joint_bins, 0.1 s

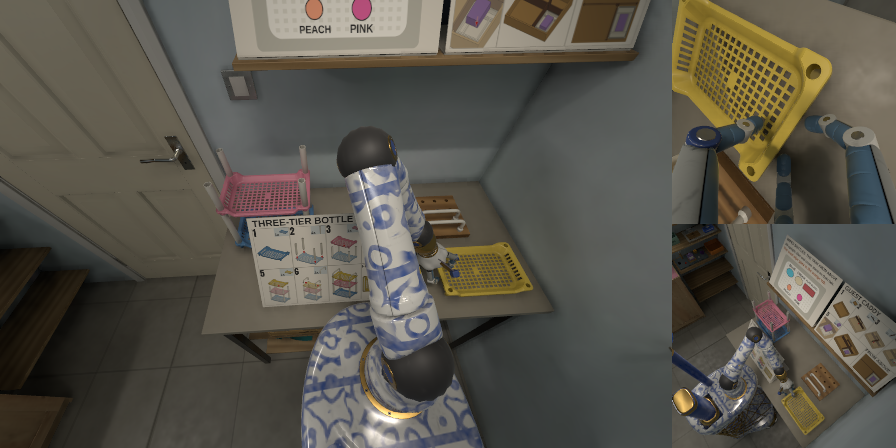R joints -14 49 -41 134 -75 0 -25, 338 -257 37, -5 -50 -86, 8 86 -51, 54, tips 0 -35 146, 30 18 147, -30 17 146. Torso joints 572. Base. Camera 14 140 788, 59 -9 -80, -15 -99 0

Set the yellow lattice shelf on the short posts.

128 128 128 128 128 128 128 97 128 128 128 128 128 128 128 128 128 128 128 128 128
